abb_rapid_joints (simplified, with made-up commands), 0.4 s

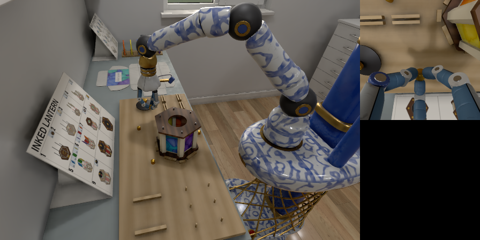R joints 16 39 -14 79 10 63 -91, 555 -227 133, 1 0 -100, 50 87 0, 9, tips 0 -12 145, 11 6 145, -11 6 145. Torso joints 495. Base. Camera 584 487 639, -17 -75 -64, -98 19 3
MoveAbsJ [15.8,38.8,-14.0,78.8,10.0,63.0,-91.2], v10, fine, tool0;
g_MoveTo 8.7;
Set_thumb [0.0,-12.1,144.9];
Set_index [11.0,6.4,145.4];
Set_middle [-10.7,5.9,145.5];
Set_torso [495.1];
Set_base [0.0,0.0,0.0];

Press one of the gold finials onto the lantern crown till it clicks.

MoveAbsJ [7.3,26.7,-13.6,88.0,7.3,65.4,-82.4], v300, fine, tool0;
g_MoveTo 23.6;
Set_thumb [0.0,12.7,129.0];
Set_index [-20.1,-12.5,118.4];
Set_middle [21.1,-11.4,118.5];
Set_base [0.1,-0.2,0.0];
